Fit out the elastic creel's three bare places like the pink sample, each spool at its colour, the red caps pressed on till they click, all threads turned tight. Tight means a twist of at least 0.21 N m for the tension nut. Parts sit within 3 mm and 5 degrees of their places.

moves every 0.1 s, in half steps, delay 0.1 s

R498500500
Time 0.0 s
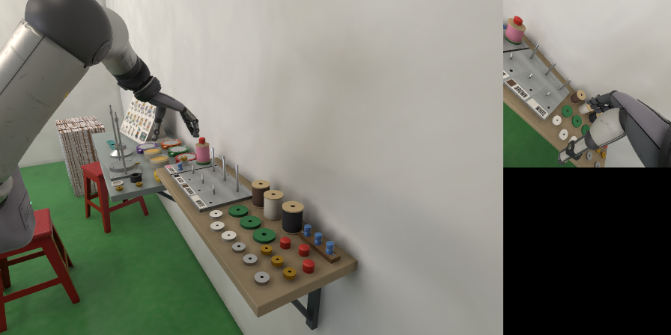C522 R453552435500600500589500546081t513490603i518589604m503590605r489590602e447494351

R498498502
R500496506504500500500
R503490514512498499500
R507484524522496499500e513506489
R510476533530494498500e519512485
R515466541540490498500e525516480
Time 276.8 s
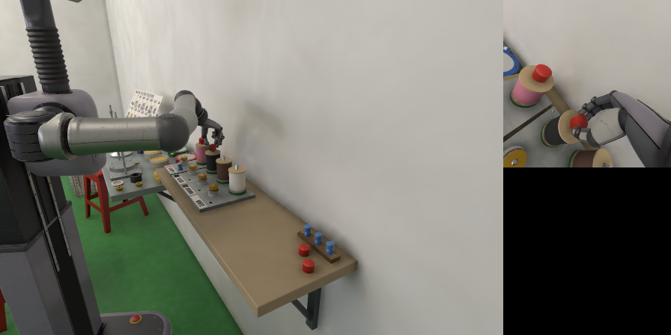C522 R465585516500600503580498560019t513523604i521554606m505555604r491537546e453547425

R500522500
hold
hold
R500520502t502522493i497488496m499491497
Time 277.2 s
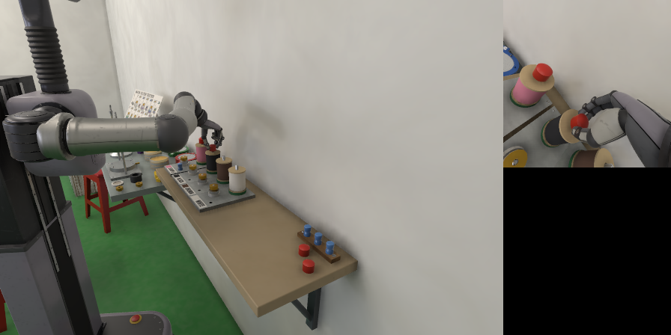C522 R465586516501600504580497561018t512523604i521553605m505554604r491537547e453548425

R500522502t503530488i497484494m499487495r500500501
R500524502t503531487
R500528500
R500532500
R502534502
R502534502
R502534502
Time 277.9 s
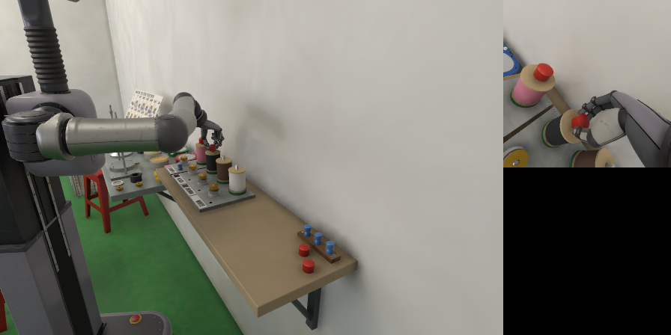C522 R465586516501600504580496561017t512524604i521553605m505554604r491537547e453548425

hold
hold
R502514500e500510498
R502500500e500506498
R502494500
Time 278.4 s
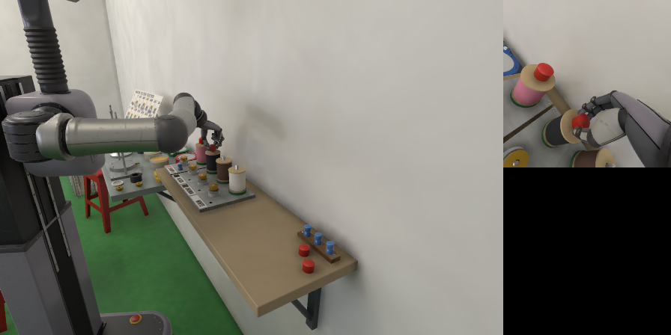C522 R465586516501600504580497561017t512524604i522553605m505554604r491537547e453548425

R502492500
R500492500
hold
hold
Rt503524491i497488496m500490496
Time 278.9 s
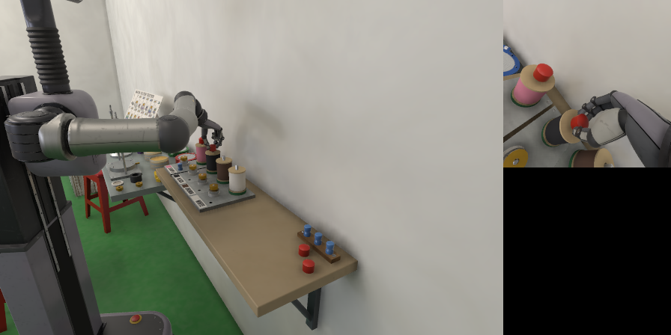C522 R465585516500600503580498561017t512524604i522553605m505554604r491537547e453548425

R500492500t501508498i499496499m500496499
Rt500499500i500501500m500501500
R500488500t500498500i500502500m500502500
R500474498500502500500t500498500i500503500m500504500
R503460490500504500500t500497500i500504500m500504500
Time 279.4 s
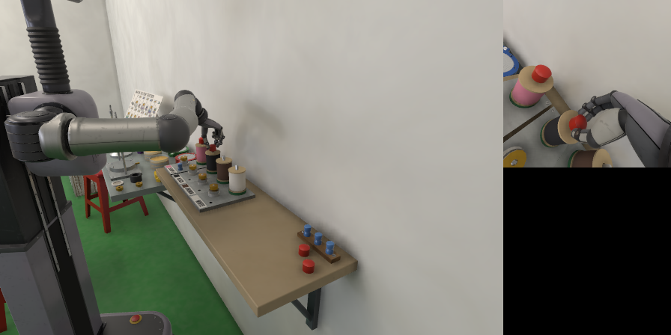C522 R465584516500600503580498560022t512520604i522555606m505556605r491537547e453548425

R521456459500510500500t500492500i499510500m500509501r500498503
R543462421500516500500r501498505e510488433
R561484384500522500500t501495500r501498506e510498403
R572506365498526500500i499502500m501502500e503512388
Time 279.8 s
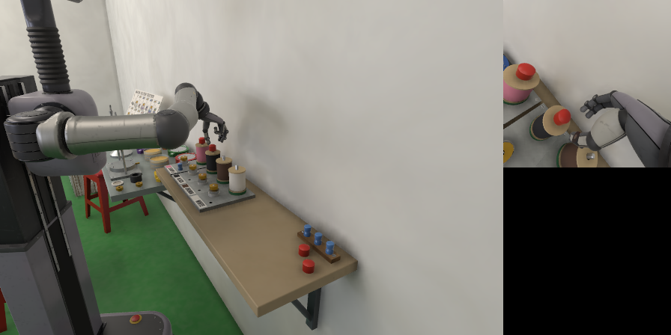C522 R469578509500600503583498556038t512514604i521564606m505564605r491535551e454544421

R577520355498532500500r500499503e497514384
R577526355498536500500r500500502e489520386
R577528353498538502500e481518391
R577528355498540502500r500500501e478512401
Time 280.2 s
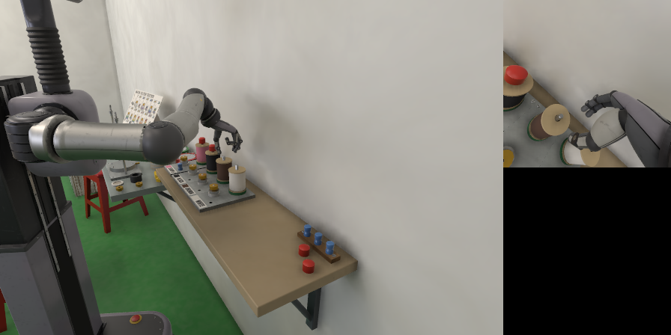C522 R482581486501600503592498540040t513513604i520565606m506565605r492534555e454546402

R579528353498542500500e472512404
R579530355498542500500e471512416
R579526353498544500500e469508424
R577528355498544500500e468506430
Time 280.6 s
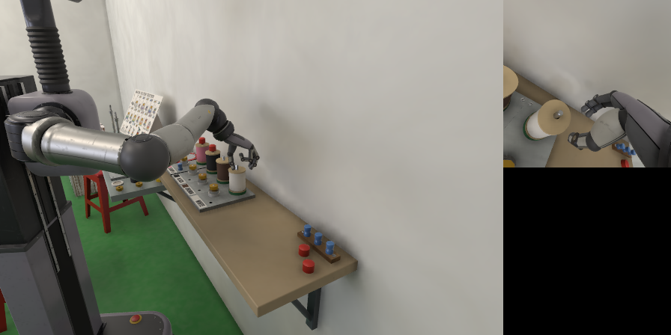C522 R496585462500600502598499518040t513513604i520565606m506565605r492534555e450549386

R577528355498544500500e470506442
R577528355498542500500e473510452
R577528355498542500500e475510459
R577528353498540500500e478506465
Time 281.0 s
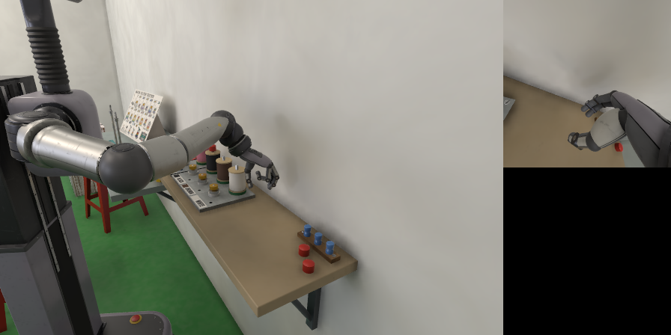C522 R511591436500600501600500491040t513513604i520565606m506565605r492534555e444550374

R579526353498538500500e482508475
R577528355498534500500
R577530359498532500500
R572534365498528500500
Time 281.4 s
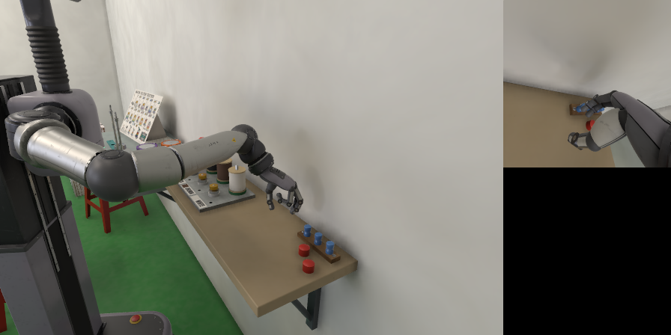C522 R524596412500600501596500471040t513513604i520565606m506565605r492534555e442551371

R556542394498522500500
R536548430498514498500e500522506
R518540465498508498500
R507526486
